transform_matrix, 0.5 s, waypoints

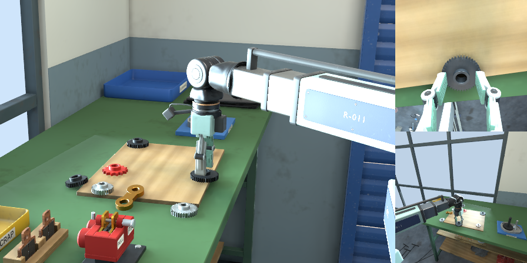R 551 -316 861, 0 0 -100, -9 -100 0, 47. Base. Camera 283 982 1350, 21 -93 -29, -97 -22 2
matrix: 0.996 -0.088 0.001 0.551 -0.088 -0.996 0.000 -0.316 0.001 0.000 -1.000 0.861; gripper: 0.047
base: 0.000 0.000 0.000

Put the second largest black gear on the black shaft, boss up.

matrix: 0.996 -0.088 0.001 0.551 -0.088 -0.996 -0.001 -0.316 0.001 0.001 -1.000 0.856; gripper: 0.019
